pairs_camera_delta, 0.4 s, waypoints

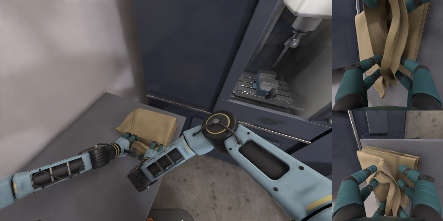R -47 203 653, 18 -9 98, -30 94 15, 44, tips 18 -30 131, 19 30 131, -19 30 131, -19 -30 131. L -168 166 685, 37 -3 93, -22 97 12, 26, tips 19 22 131, 19 -20 130, -19 -19 130, -19 19 130. Base. Head 0 49. Camera 898, 0 -66 -75

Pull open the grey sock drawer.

R: position x=-8 y=+14 z=-13 rotation rx=-0.5 ry=-0.4 rz=+0.4 grip=+1 thumb thumb_x=+0 thumb_y=+0 thumb_z=+0 index index_x=+0 index_y=+0 index_z=+0 middle middle_x=+0 middle_y=+0 middle_z=+0 | L: position x=-7 y=+14 z=-14 rotation rx=-0.6 ry=+0.0 rz=-0.1 grip=-1 thumb thumb_x=+0 thumb_y=+0 thumb_z=+0 index index_x=+0 index_y=+0 index_z=+0 middle middle_x=+0 middle_y=+0 middle_z=-1 ring ring_x=+0 ring_y=+1 ring_z=+0 | base forward=+0 left=+0 turn_left=+0.0
